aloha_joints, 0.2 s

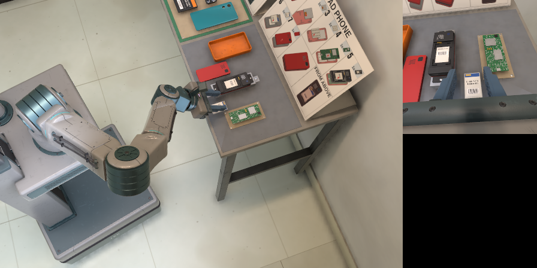R joints -104 -64 -116 136 25 -51 110, 552 -164 52, 77 -17 -61, -21 -98 0, 45. Torso joints 471. Base. Camera 158 -659 1397, 20 30 -93, 85 -52 1
[-1.817, -1.112, -2.021, 2.367, 0.428, -0.891, 1.914, 0.41, 0.471, 0.000, 0.000, 0.000]

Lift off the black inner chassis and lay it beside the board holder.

[-1.913, -1.080, -2.000, 2.314, 0.507, -0.905, 1.923, 0.50, 0.471, 0.000, 0.000, 0.000]
